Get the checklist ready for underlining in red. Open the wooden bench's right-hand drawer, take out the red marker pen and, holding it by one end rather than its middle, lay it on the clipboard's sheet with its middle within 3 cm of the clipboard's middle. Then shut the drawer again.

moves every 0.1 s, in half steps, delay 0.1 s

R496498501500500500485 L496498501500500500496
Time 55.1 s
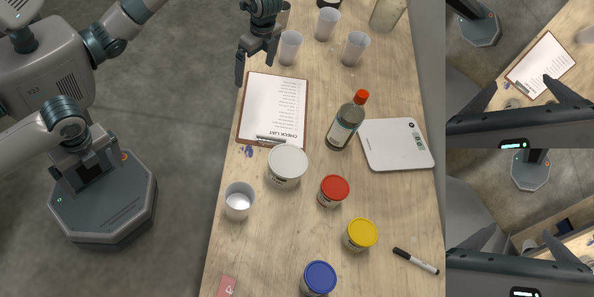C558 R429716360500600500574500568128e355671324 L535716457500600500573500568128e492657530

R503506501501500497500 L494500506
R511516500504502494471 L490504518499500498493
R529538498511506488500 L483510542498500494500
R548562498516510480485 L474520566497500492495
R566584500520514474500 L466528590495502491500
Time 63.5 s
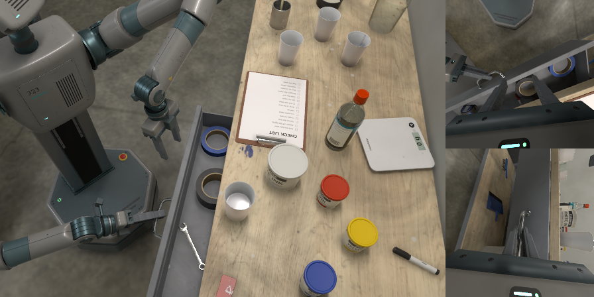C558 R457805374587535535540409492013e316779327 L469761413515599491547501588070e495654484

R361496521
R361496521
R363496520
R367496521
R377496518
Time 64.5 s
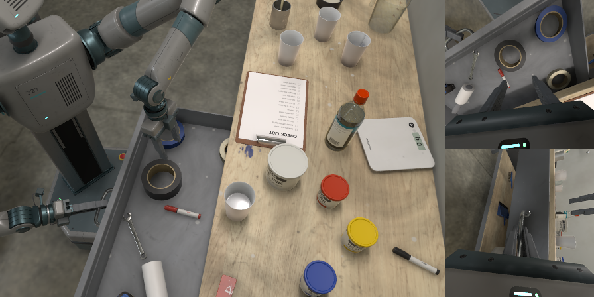C558 R411805382587534536540409491013e273767333 L469761413515599492547500588070e495654484

hold
hold
hold
L504496511501498497497e516518509
L516492526501494497496e526532527
L531484553503488497500e527530560
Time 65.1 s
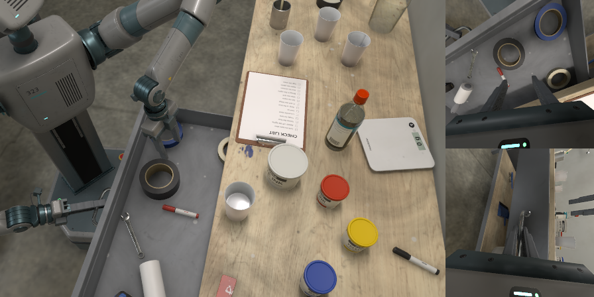C558 R410805382587534536540409492013e272766333 L470761414516598492547500588066e497656485

L546474577503482497500e517518591
L551460597503480497500e507510618
L548446608503480497496e501512635
L542436615504484499500
L536430616502486499500
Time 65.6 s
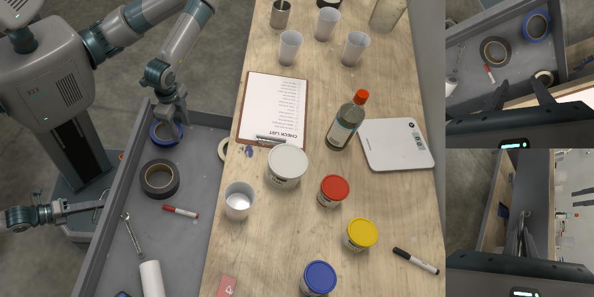C558 R410805382587535536540409492013e271766333 L479755429518598495536498593062e499659505

L532426616503488501500
L528424615503490501496e481550640
L525424614503492501500e482564631
L523424615503494503500
L522426617501496504500
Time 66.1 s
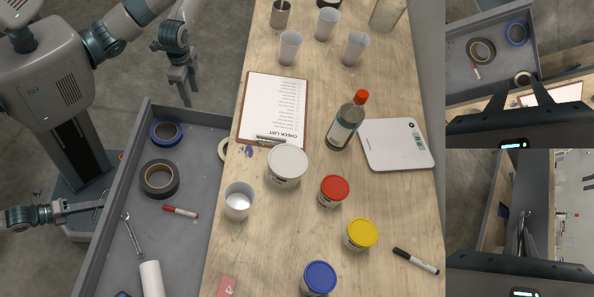C558 R410805382587535536540409492013e271766333 L487738456517598497528498596058e495672543

L521430620501498504494
L520434622499498504500
L518442619500500506495
L513458591
L508476561501502504500
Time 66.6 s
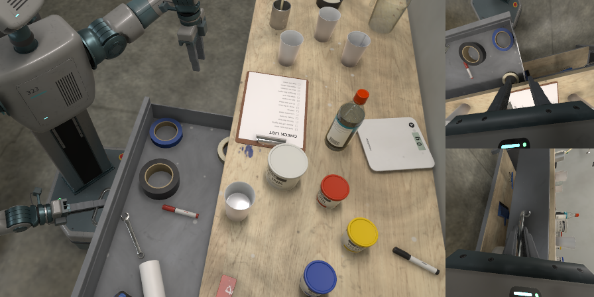C558 R410805382587535536540409492013e271765333 L491725480513599496527501596047e492691560

L504488537e491520518
L504492528e484504520
L503492527501500502500e479498524
L503492527e476496528
L503494527e475498530
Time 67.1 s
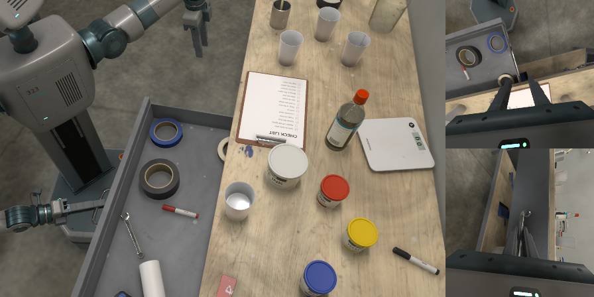C558 R410805382587535536540409492013e272765333 L493722489511599496527501596047e490698565

L504494528500502500500e471492527
L502494529498502501496e470498530
L504498528499502503500e474504528
L505508528497502503500e479518524
L509516526497502503500e477518525
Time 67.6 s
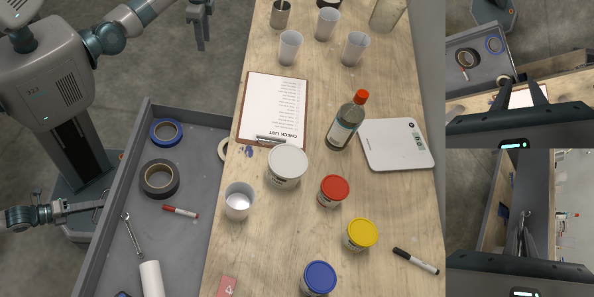C558 R410805382587535536540409492013e272766333 L494721495509599494528503596043e485699571

L509518525497504503500e473518531
L507518527497504503500
L507522525497504503497
L512548511494504502500e437474543
L518580492491506503497e443478537
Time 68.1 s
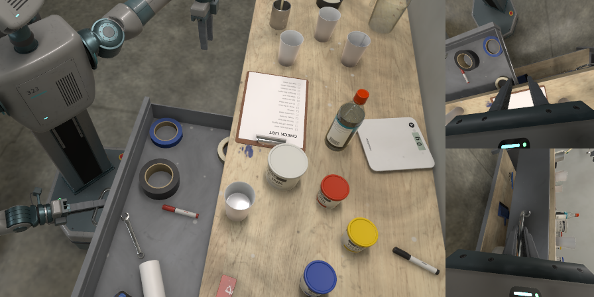C558 R410805382587535536540409492013e271765333 L497726501506599492531506595042e477701578

L519602464491506503500
L515608440490506501500
L511606418493506498500
L507600406493504498500
L504590397494502496500
